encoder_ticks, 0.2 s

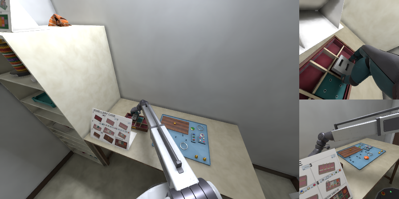R joints -3 77 267 35 -60 -70, 819 147 78, -1 0 -100, 50 86 0, 26, tips 15 14 122, 15 78 123, 7 32 70, -8 29 64, -17 31 56. Torso joints 703. Base. Camera 38 153 934, 76 -17 -63, -22 -98 0
2010,2928,267,2451,1361,1254,26,15,14,122,15,78,123,7,32,70,-8,29,64,-17,31,56,703,0,0,2048

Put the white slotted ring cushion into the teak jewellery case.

2010,2919,267,2460,1373,1243,11,16,33,118,17,56,120,7,33,70,-8,29,63,-17,31,58,703,0,0,2048
